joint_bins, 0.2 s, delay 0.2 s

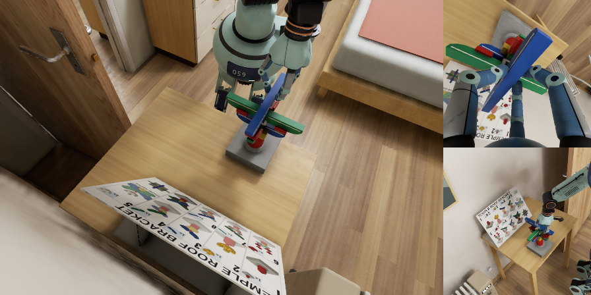R joints -21 -4 123 -11 44 -47, 356 119 246, 17 -1 -98, 26 97 3, 20, tips 0 -23 147, 14 8 147, -14 8 147. Torso joints 242. Camera 822 60 709, -49 -8 -87, -24 97 5

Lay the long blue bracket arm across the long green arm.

128 129 129 128 126 128 10 128 128 128 128 128 128 128 128 128 128
